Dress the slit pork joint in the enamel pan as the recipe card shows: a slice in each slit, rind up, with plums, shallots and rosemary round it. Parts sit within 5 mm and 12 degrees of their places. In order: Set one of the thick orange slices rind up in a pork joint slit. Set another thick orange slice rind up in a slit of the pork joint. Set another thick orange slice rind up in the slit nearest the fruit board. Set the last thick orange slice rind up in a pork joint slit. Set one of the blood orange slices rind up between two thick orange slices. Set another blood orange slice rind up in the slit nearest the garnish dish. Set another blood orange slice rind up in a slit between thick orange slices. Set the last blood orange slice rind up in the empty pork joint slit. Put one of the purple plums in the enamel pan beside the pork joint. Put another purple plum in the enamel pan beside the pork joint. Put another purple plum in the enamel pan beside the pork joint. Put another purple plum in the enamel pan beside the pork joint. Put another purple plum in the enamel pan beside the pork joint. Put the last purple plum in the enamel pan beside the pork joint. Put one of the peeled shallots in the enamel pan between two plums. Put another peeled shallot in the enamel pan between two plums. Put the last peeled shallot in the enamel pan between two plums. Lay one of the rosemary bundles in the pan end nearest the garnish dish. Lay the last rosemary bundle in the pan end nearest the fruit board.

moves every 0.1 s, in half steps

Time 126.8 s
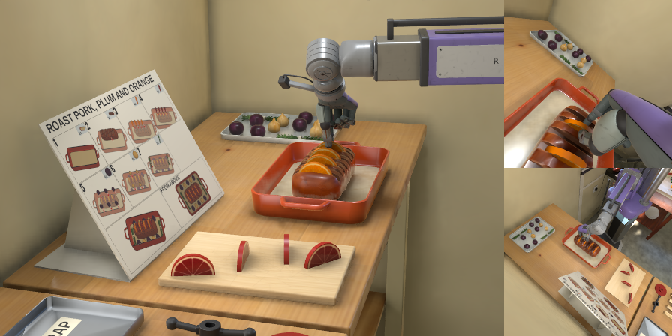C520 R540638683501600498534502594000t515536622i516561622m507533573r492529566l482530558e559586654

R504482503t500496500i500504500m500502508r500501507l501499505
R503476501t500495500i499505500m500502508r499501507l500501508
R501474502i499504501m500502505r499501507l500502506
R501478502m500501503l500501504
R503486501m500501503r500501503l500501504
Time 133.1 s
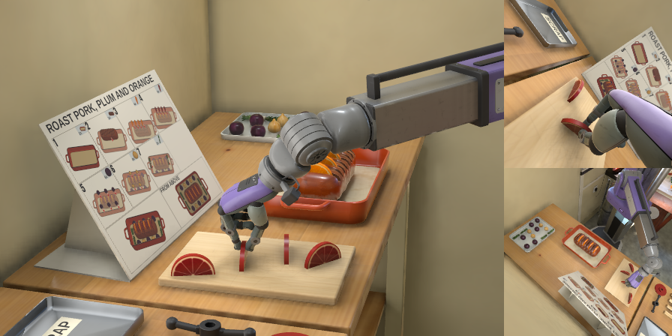C520 R493649575503598521402500517000t515537622i517556621m507535583r491531575l482531567e542596576

Rt500503499i500499500m500499496r500499496l501500498
Rm500500498
R501494502t501505498m500501500r500500499l500501502
R503482505t501508497i501494498m500500499r500500498l500500501
R507468512500498500500t501508497m500499496r500500496l501500498
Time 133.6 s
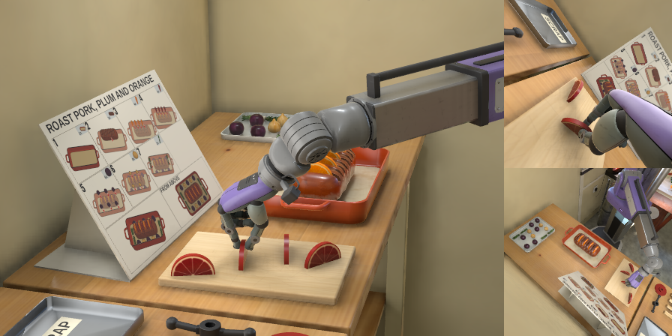C520 R493648576503598521402500517000t515538622i517557621m507534580r492530573l483531564e542595576

R521458539500484500500i501493498r500499496l501500497
R535454570500470500500m500499496r500499496l501500497
R549458594500456500500m500499496r500499496l501500498
R551462602500446500500r500500496
R553466606500440500500l501500499
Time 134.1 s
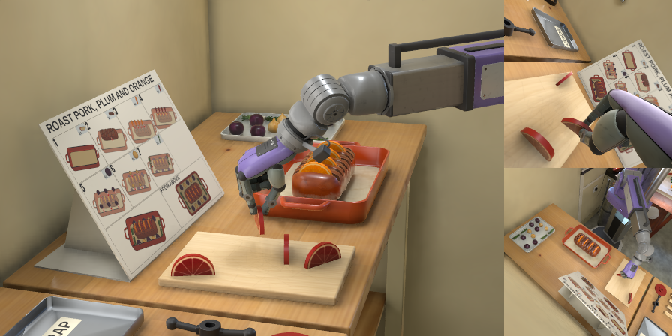C520 R502638593498598521401500489000t515538621i517557621m507533574r492529568l483531560e554587598

R553468606500438500500
R553470606500438500500
R554470607500438500500m500500499r500500497
R554470607500438500500
R553470606502438499500
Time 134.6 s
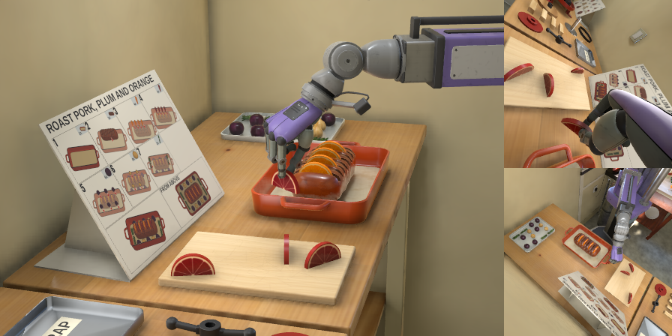C520 R514630619487598516420499440000t515538621i517557621m507532573r492529566l483531559e566581633

R554472607501438497500
R552474608501438497500
R551478607499440498500
R550484605501446497500
R543498588501464497500
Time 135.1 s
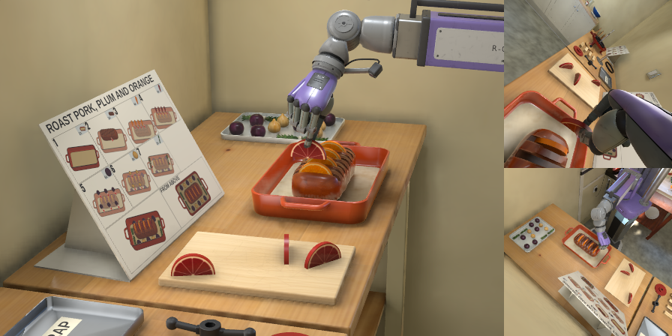C520 R526625642480598508456499410000t515538621i517557621m507533573r492529566l483531559e569576663

R533510566501480497500
R521520539
R510520519
R504512507
hold
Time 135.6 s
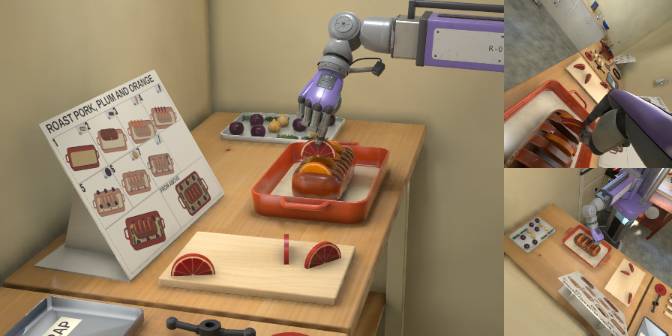C520 R531628654480598506468499405000t515538621i517557621m507532573r492529566l483531559e571579671

hold
hold
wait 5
R502504504501506502500
R502512504503512501500
R504522503
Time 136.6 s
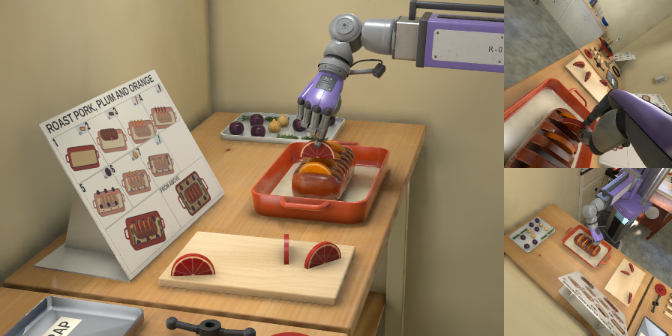C520 R531629655480598507465500406000t515538621i517557621m507532573r492529566l483531559e572580671

R504528503501504502500
R503532501
R501530502
R503524501
R503516501
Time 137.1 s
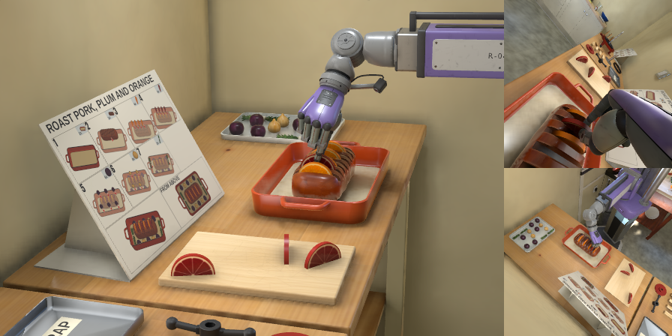C520 R531637655480598509463500407000t515538621i517557621m507532573r492529566l483531559e572586670

R503508501
hold
hold
hold
hold
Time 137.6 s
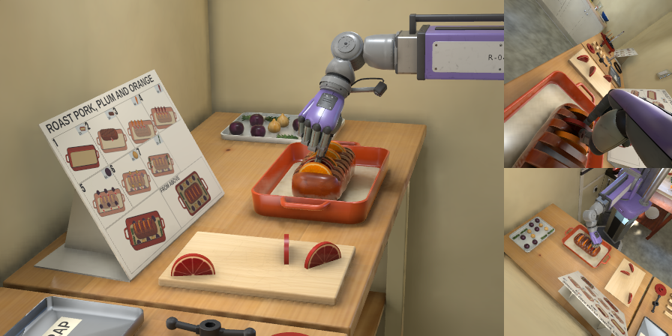C520 R531638655480598509463501407000t515538621i517557621m507532573r492529566l483531559e573587670

hold
R501500502t501504499i501496499r500500499
Rt499500500i500499500r500500501l501500500
R502502499t500499500i500501500r499500500l500500499
Rr500500499l499500500
Rt501499500i500501500r500500499l500500501
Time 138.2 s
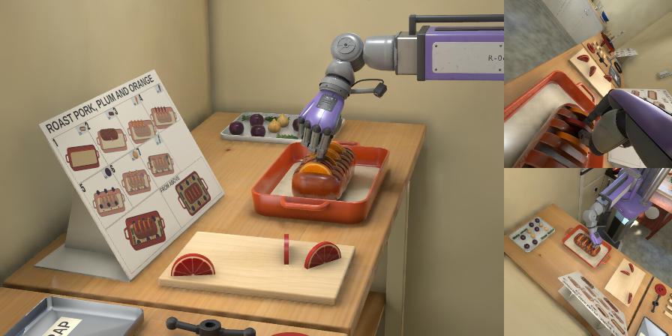C520 R531639654480598509463501407000t514537622i516558621m507532573r492529566l482531558e572588670

R501496502t501499500i500501500l501500501
R501492502t500494500i499505501m500500501r500500501l501500501
R503486501t500493500i499506501m500501506r500500503l500501504
R503480501i499506501m500502507r499500503l500501505
R503476501t500496500m500501505r499500503l500500504
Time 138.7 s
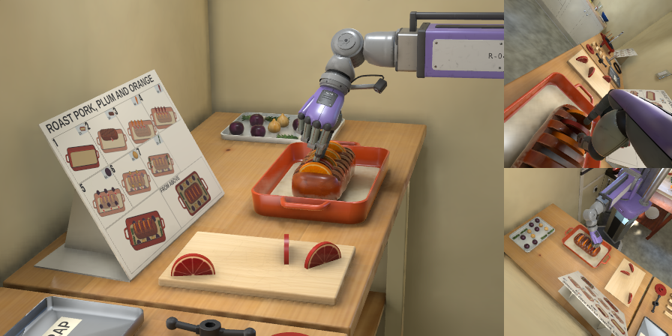C520 R531636654480598509463501407002t515531622i516563622m507533578r492529569l483531561e572586670

R500476500i499503500m500501503r499501503l500500506
R501480502i500501500m500501503r500501503
R503488501m500501503r500501503l500500505
R503494501m500501503r500501503l500501504
Rm500501503r500501503
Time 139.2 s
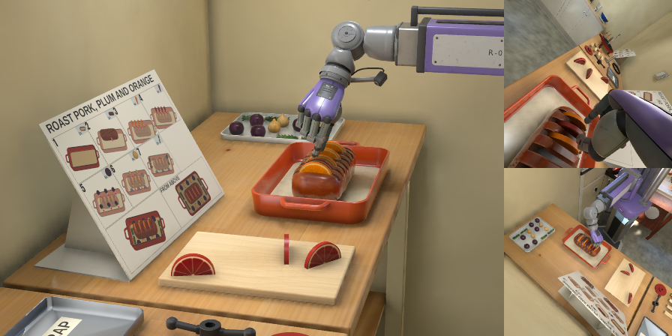C520 R531633654480598509463501407006t515529622i515566623m507535583r492530575l482531568e572583670

Rm500501503r500501503l500501502
Rm499501503l500501502
R499492498t500501500
R494480489i500501500
R479474466500496500500t501506499i500497500m500499498r500499497l501500498
R460478435500492500500t500501500i499501500m500500501r499500500l501500501
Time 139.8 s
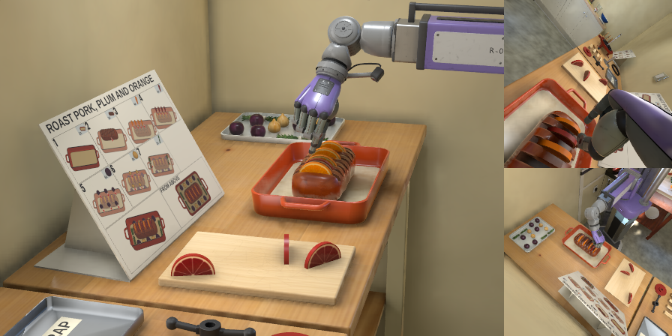C520 R528629650480598509464501407003t515532621i515565623m506536585r492531577l482532569e570580668

R442490409500488500500i500502500
R431500394498486501500t500503499i500497499m501500500r500500499l500500501
R425506386498482501500t500499501i500499500m500501500r501500500l500501501
R426510383497482499500i500499500r500500499
R424512380498480501500t500497501
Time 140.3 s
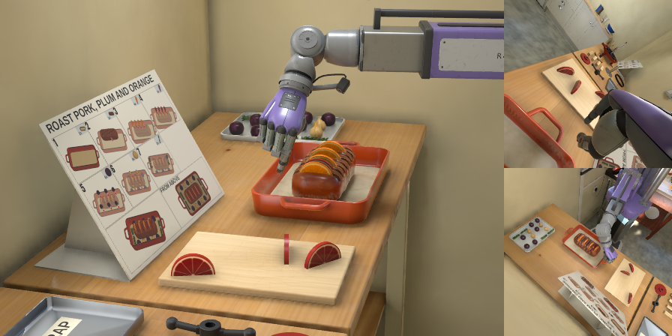C520 R512630625480598506476501403004t515531622i515565623m506536586r492531578l482532570e551580648

R425514382498480501500
R425514382498482501500
R423512383498482501500
R422512381498482501500
R424512384498482501500
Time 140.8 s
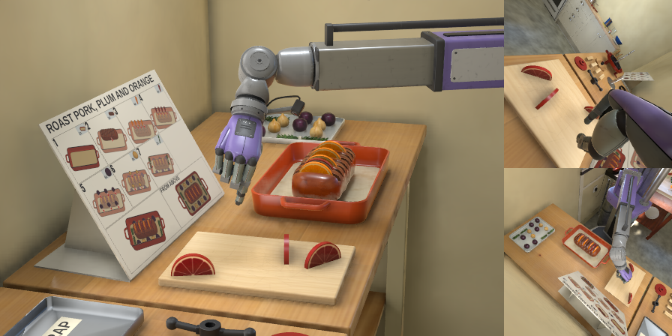C520 R492634595480598503492501400006t515530622i515565623m506537586r491531578l481533571e526583625

R426514385498482501500
R428518389498482501500
R438520402498486501500
R451518426
R469516451
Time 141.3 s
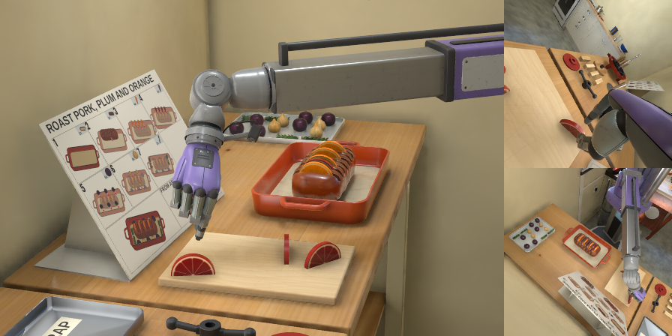C520 R476638569480598500504501400006t515530622i515565623m506537586r491531578l481533571e506587603

R483516473498498501500
R493512488
R498506496
hold
hold
hold
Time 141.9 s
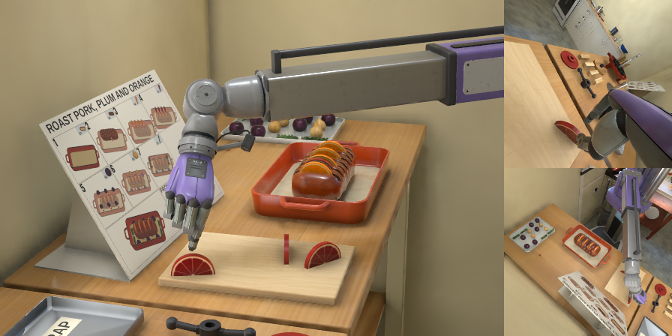C520 R473641565480598499505500400006t515530622i515565623m506537586r491531578l481533571e503590599

hold
R501504502499502503500
R501512502
R501522502
R501528502
R503526501
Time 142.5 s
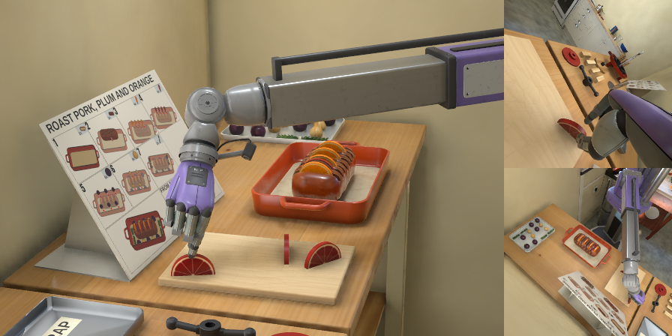C520 R473645565479598499504500400006t515530622i515565623m506537586r491531578l481533571e503594600

R503520501
hold
hold
hold
Rt500504500i501497500
Rt500506500i501495499
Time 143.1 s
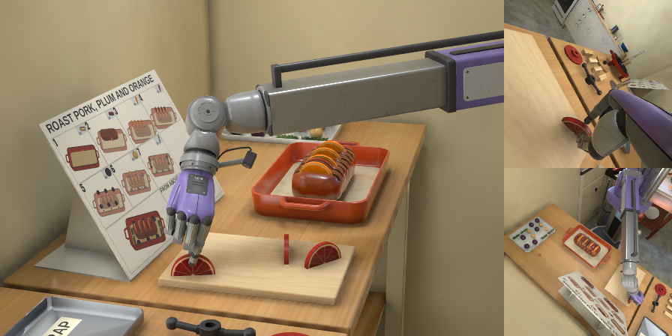C520 R473648565479598499504500400005t515531622i516565623m506537586r491531578l481533571e503596600

hold
Rt500505500i500497499
Ri499500500
Rt500499500i500500501
Rt500504498i499503501m500499499r500500499l501500499
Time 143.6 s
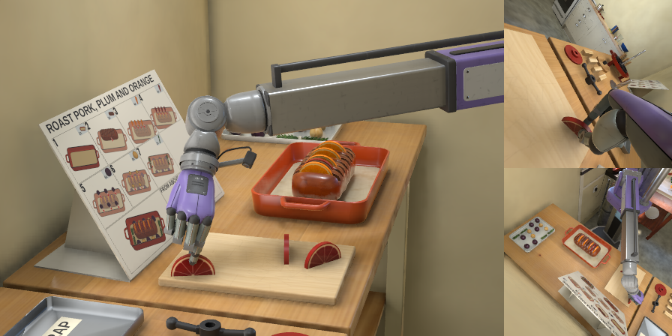C520 R473648565479598499504500400000t515537622i516560622m506537586r491531578l481533571e503596600

Rt500501500i499506501m500499500r500499500l501500500
Ri500502500r500499500
Rt500499501i501497500m500500501r500500501
Ri500497500r500501500
Ri500497500
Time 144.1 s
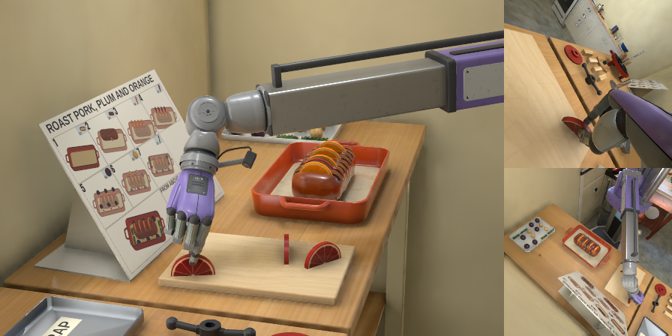C520 R473648565479598499504500400000t515537622i516561622m506536587r491531579l482532570e503596600

Ri500499500r500500499
hold
Rt501505498i501495499m500500499r500499498l500500499
Rt500500499i500499500m501500500r500500499l500500501
Rt500503499i500498499
Rt501507498i501494499m500499497r500499497l501500498
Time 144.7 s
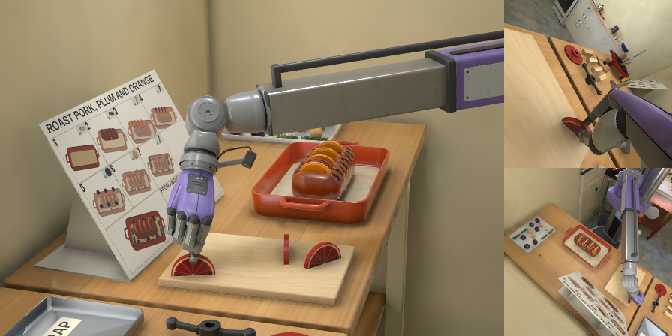C520 R473648565479598499504500400000t515538622i516559622m507536587r491531578l482532570e503596600

Rm500498496r500499496l502499496
R501496502t500507498i501494499m500498496r500499496
R503484505500502500500t500507498i501493498m500498496r500499496l502499496
R508468511t500508497m500498496r500499496l501499496
R526458540500502500500m500498496r500499496l501499496
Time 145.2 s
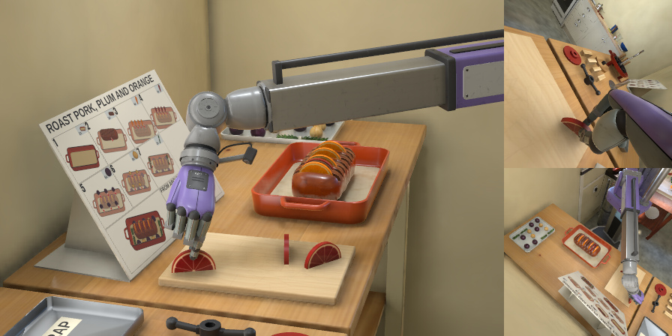C520 R473646566479598499503500400000t515539622i517558621m506534582r492530573l483531564e504594600

R543460572500504500500t501509497m500499496r500499496l501500497
R557462601500506500500m500499496r500499496l501500498
R566466614500510500500m500499496r500499496l501501498
R571470623500512500500i501493498m501499496r500500496
R571474623500512500500t501507497m501499496l500501499
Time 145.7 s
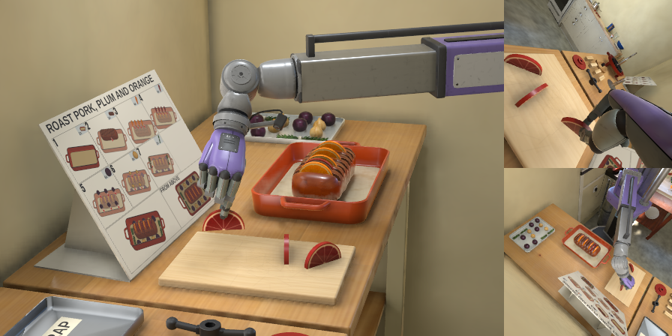C520 R487637590478598500497499400000t515540622i517558621m506533578r492529568l483531560e520587621

R569474624502512499500m500499496r500500497
R569474624502512499500
R572474625502512499500m500500497r500500497
R571474623502512499500
R571474623502512499500
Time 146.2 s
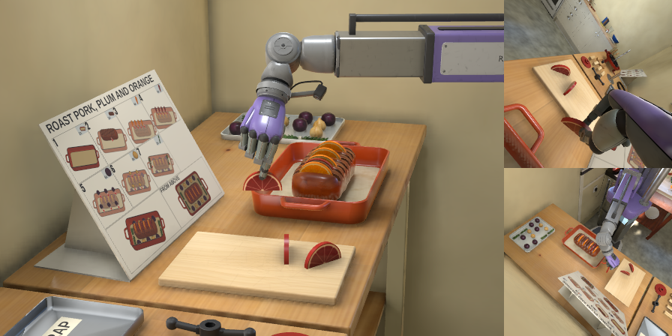C520 R503631618478598502488499401000t515540621i517558621m507533573r492529566l483531559e541581647

R568474622502512499500
R569474624502512499500
R569474624501512497500
R569474624501512497500
R569474624502512499500
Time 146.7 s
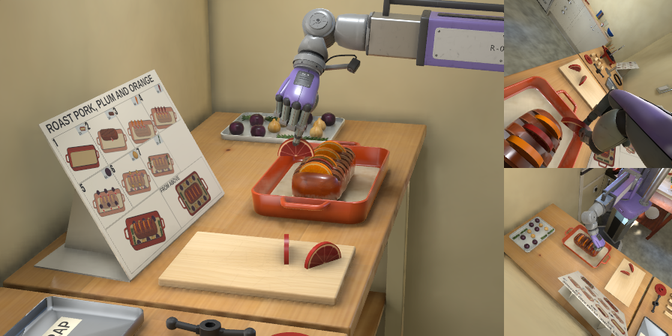C520 R521625652479598504476499403000t515540621i517558621m507533573r492529566l483531558e559576671

R572474625502512499500
R571478623502510499500
R567490620502508499500
R564504613502506499500
R549522587
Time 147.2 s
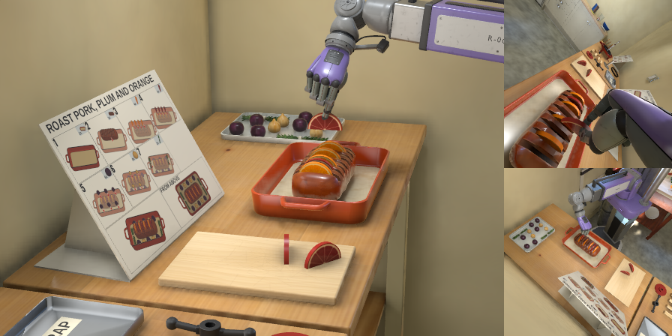C520 R538621681479598506468499405000t515540621i517558621m507533573r492529566l483531558e576574693

R531534558501502497500
R516534530
R507526512
hold
R501504502
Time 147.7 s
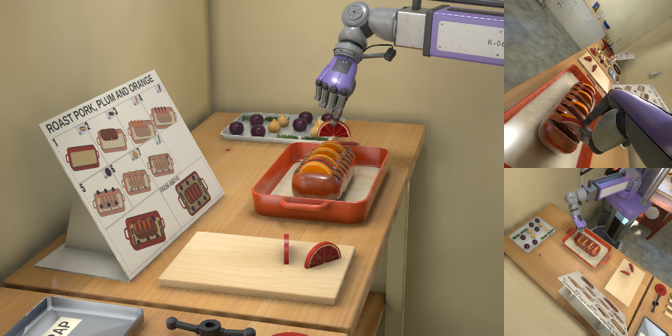C520 R542628689480598506468500405000t515540621i517558621m507533573r492529566l483531558e579579700

hold
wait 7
R503504501498502501500
R502512499496504502500
R502520499496504502500
R503526501
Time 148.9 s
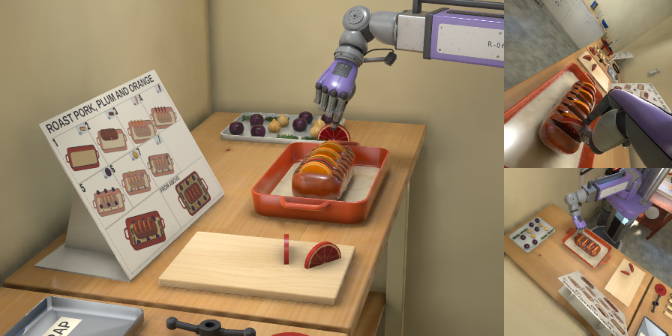C520 R542631689480598506466498406000t515540621i517558621m507533573r492529566l483531558e580582700

R501528502
R501528502
R502524499
R503516501
R503508501
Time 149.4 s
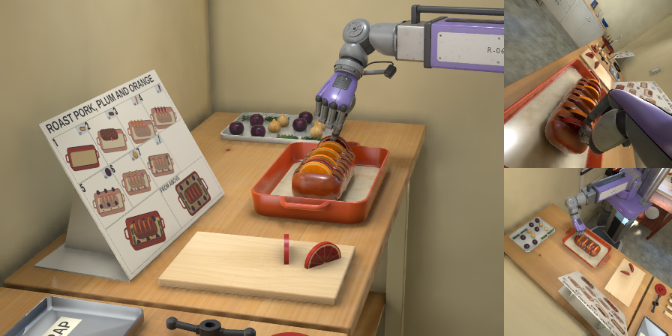C520 R542637689480598505466498406000t515540621i517558621m507533573r492529566l483531558e580587700

hold
hold
hold
Rt501504499i500497499r500500499
R502500499t499500500i499500500r500500499l500500499
Rt500499500i500501500r499500500l500500499
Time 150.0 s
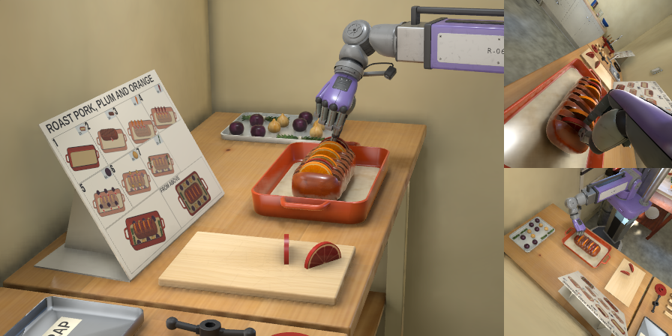C520 R542638689480598505466498406000t515539622i516559622m507533573r492529566l483531558e580588700

R502502499r499500500l500500501
R501500502t500499500r500500501l500500501
R501496502t500499500i500501501r501500500
R501490502t500494500i499505501m500500501
R503488501t500493500i499505501m500500504r500500503l501500504
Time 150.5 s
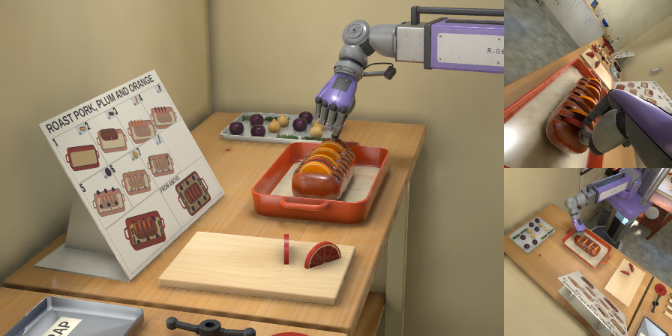C520 R542638689480598505466498406000t515536622i516561622m507533573r493529566l482531558e580587700

R503482501t500493500i499505501m500502508l500501505
R502478499m499503509l500501508
R502476499m499503508r499502506l499501505
R502478499m500502506
R503486501m500501504r499502505l500501502
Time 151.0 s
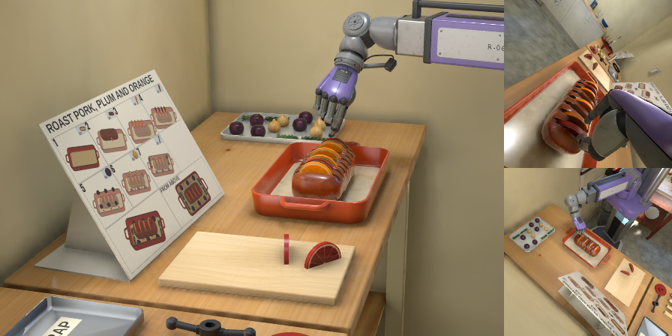C520 R542633689480598506466498406006t515530622i515566623m506536584r492530574l482532566e580583700

Rl500501502
R501498502r500501503l501500504
Rr500500502
Rl500500501
Rl500500501
Rl500500501
R502492495t500501500i500499500
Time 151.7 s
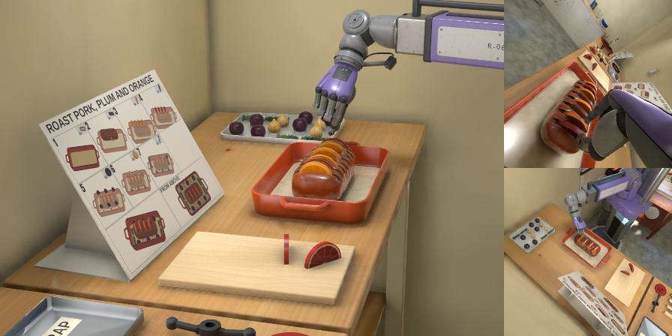C520 R542632689480598505466498406007t515529622i515566623m506536586r491531578l482532570e580583700

R501482488500502500500
R491478466500508500500
R473478437499518498500
R456486410498528496500
R446496393497538495500
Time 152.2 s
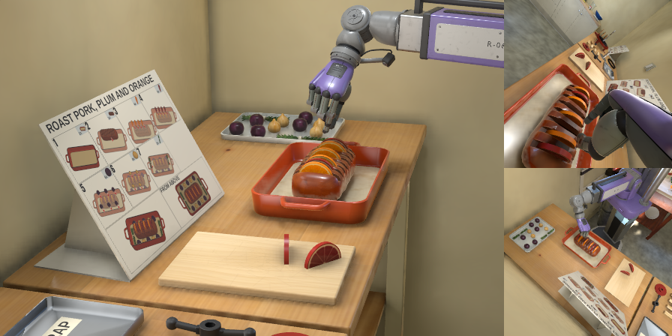C520 R539628680481598507458498409005t515530622i515565623m506536586r491531579l482532570e578579689

R442504381496544493500
R444508376495546496500
R449510373494546497500
R454512373494546497500
R457512371494548497500
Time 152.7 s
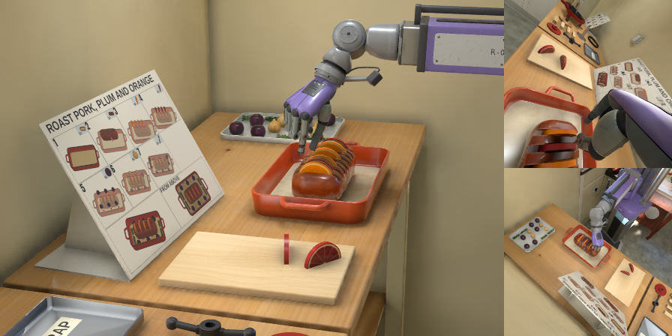C520 R524631647491599509425500434005t515530622i515565623m506536586r491531579l482532570e572581659

R462512371494548497500
R466510370492548498500
R472510368492550498500
R476512367493550499500
R480512367491550500500
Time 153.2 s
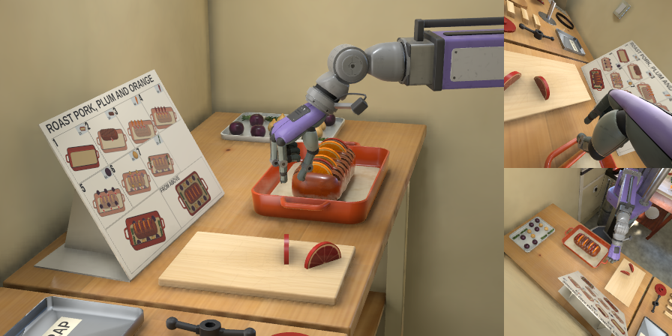C520 R516634614498600506404500472005t515530622i515565623m506536586r491531579l482532570e567583626

R483514373491548500500
R487516380491544500500
R492518397493534499500
R497518422494522501500
R497516449
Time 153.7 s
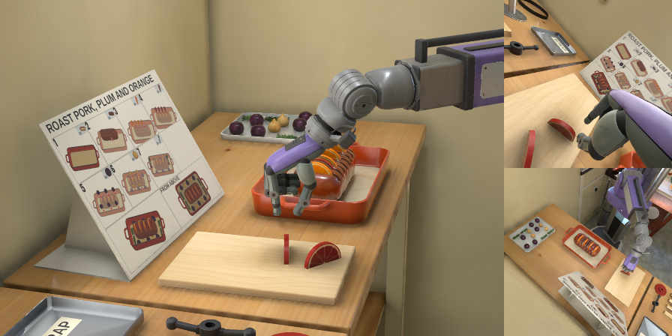C520 R513638587500600501400500503005t515530622i515565623m506536586r491531579l482532570e564587598

R498516471
R500512487
R501506497
hold
hold
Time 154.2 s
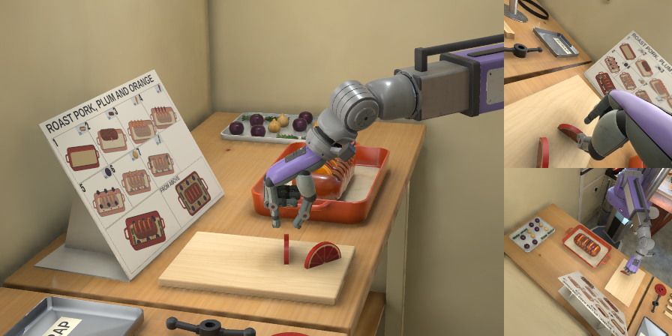C520 R512641581499600500400499505005t515530622i515565623m506536586r491531579l482532570e564590594

hold
hold
R499504503499500498500
R500514504
R500524504
R501528502
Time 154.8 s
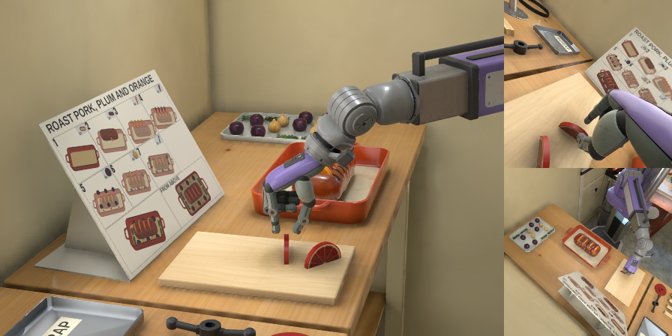C520 R512645582500600500400500505005t515530622i515565623m506536586r491531579l482532570e563592595

R503526501
R503518501
R501510502
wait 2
Rt500501500i500498500
Rt500504500i500495499
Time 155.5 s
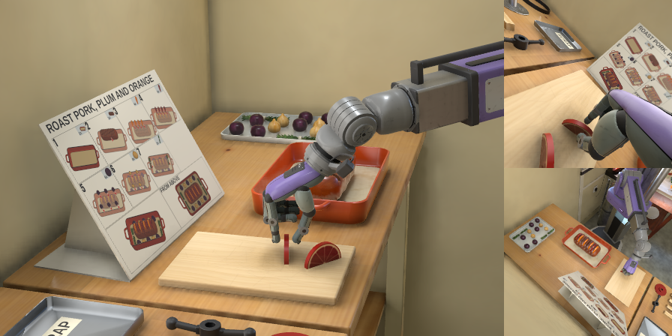C520 R512649582500600500400500505005t515531622i515565623m506536586r491531579l482532570e563595595

Ri501495499
Rt500504500
Rt500504500i500499500
Ri500498500
Rt500503499i499503501m500500499r500500498
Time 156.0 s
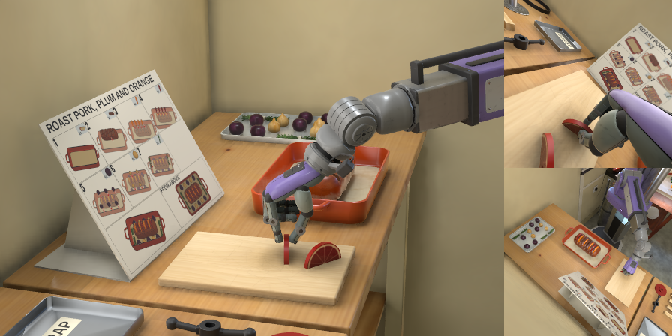C520 R512648582500600500400500505000t515536622i516560622m506536586r491531579l482532570e563595595

Rt500500501i500501500m500500501r500500499
Rt500501501i500498500
Rt500503499i501494499m500499500r500500499
Rt501507497i501492498m500498496r500499496l501499497
Rt500502499i500501500m500501500r500500499l500500501
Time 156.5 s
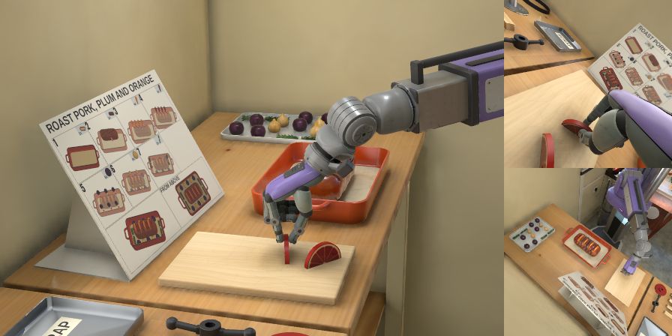C520 R512648582500600500400500505000t515538622i516558621m506536586r491531577l482532569e563595595

Rt500506498i500497499m500500499r500500499l501500500
Rt501507498i501495499m500499496r500499496l501500497
Ri501493498
Rm500498496l502499496
Rm500499496r500499496l501500496
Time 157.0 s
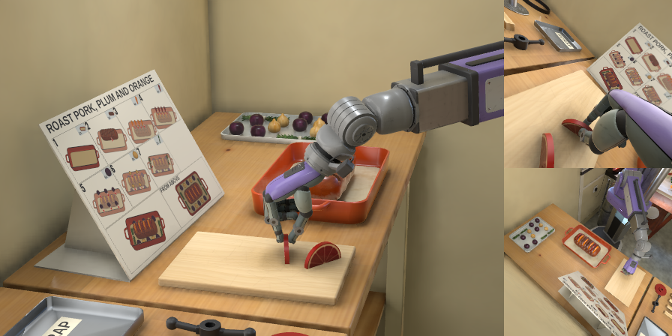C520 R512648582500600500400500505000t515539622i516558621m506535582r492530573l483531565e563595595

Rm500499496r500499496l501500496
R503490501t500507498m501499496r500499496l501500497
R502474504m501499496r500499496l501500497
R506458519500508500500m500499496r500500496
R514446547500522500500m500499496
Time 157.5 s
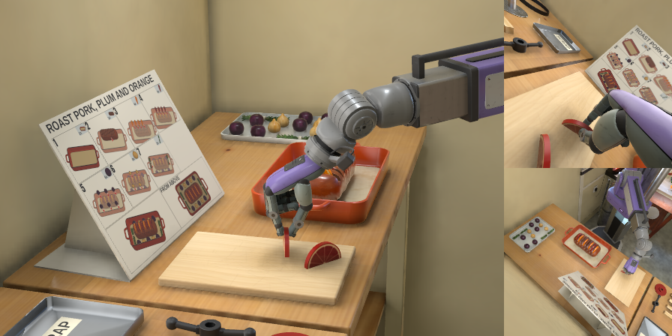C520 R512644583500600500400500507000t515539622i516558621m507533576r492529568l483531560e563592595

R521446568500538500500
R523456581500550500500m500500498r500500497
R523468585500558500500
R523474588502562499500
R524476587502562499500
